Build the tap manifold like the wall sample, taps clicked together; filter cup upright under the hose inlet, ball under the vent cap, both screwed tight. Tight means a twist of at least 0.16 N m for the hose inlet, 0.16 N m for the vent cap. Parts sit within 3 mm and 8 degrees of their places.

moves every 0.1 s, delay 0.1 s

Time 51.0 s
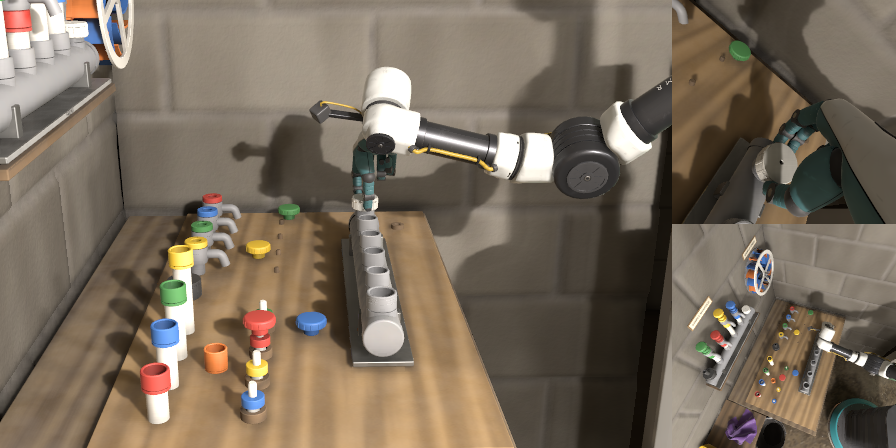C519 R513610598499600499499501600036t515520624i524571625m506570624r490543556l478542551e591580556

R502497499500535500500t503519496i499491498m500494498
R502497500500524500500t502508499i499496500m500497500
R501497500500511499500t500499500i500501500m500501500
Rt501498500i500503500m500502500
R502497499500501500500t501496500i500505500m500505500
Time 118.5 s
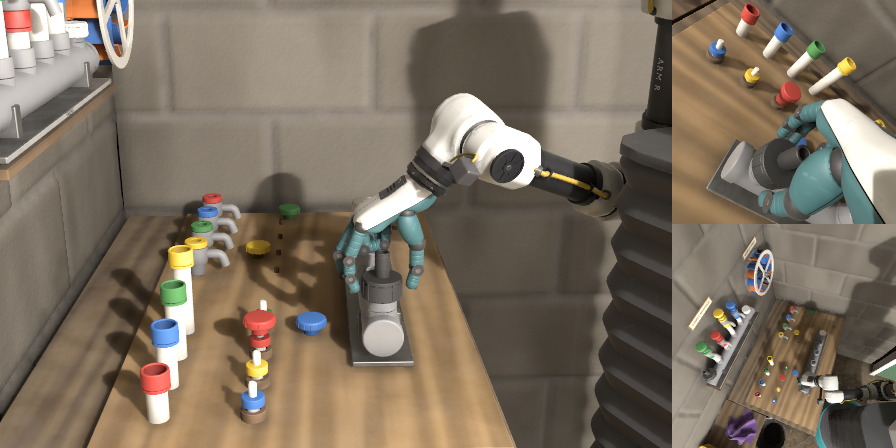C519 R515608504501600500400501497060t515509624i524584625m506585626r490540562l478540557e611584528

R500499499500482500500
R500499499500463500500r500500502
R500499500500451500500r500501501
R501499499499448500500r500501501
R501499498499449500500
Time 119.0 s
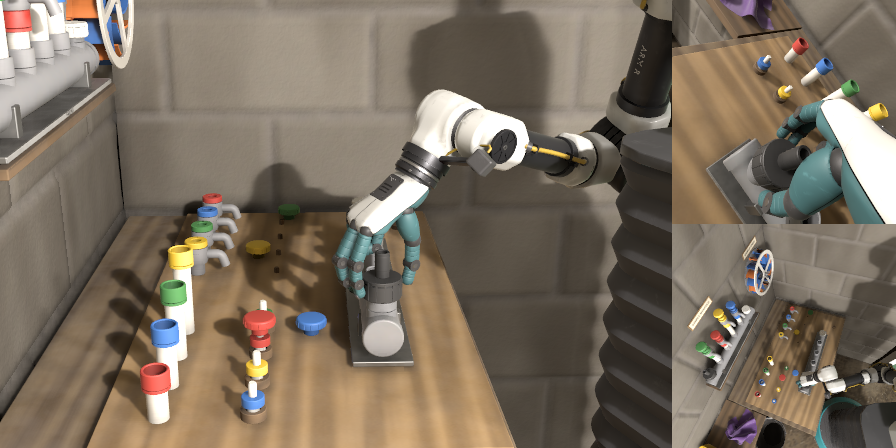C519 R515608504500600501420501440059t515509624i524584625m506583625r490540565l479539559e601573558

R501499497499449500500
R501498497500449500500
R500498498500449499500
R500498498499448499500
R500498498499448499500
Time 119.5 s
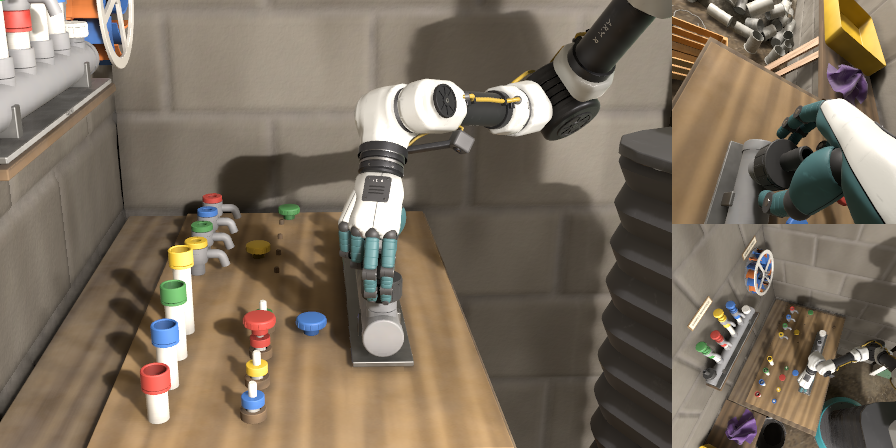C519 R516609504500600501497501400059t515509624i524584625m506584625r490540566l479539559e582563567

R501498499499448500500
R501497499499450500500
R501497498500466499500
R500498498500486499500
hold
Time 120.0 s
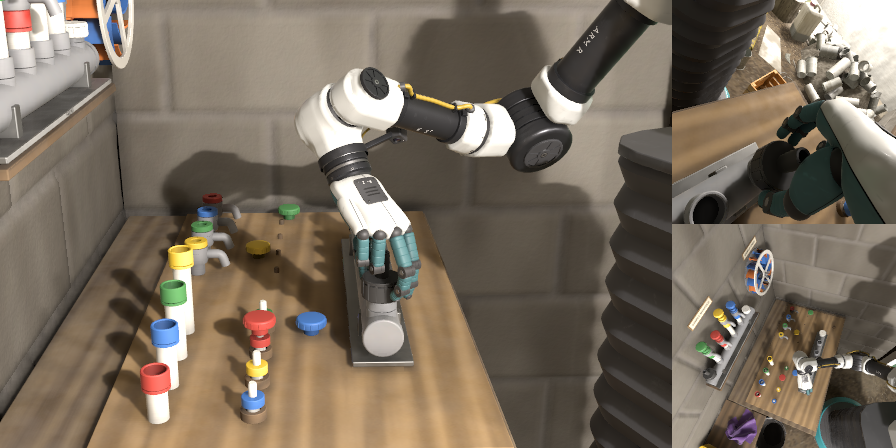C519 R515608503500600500559500419059t515509624i524584625m506584625r490540566l479539559e571570550

Rt500505500i500495500m500496500
Rm500495500
Rt500505500i500495500
Rt500504500i500495500m500495500
Rt500499500i500495500m500495500
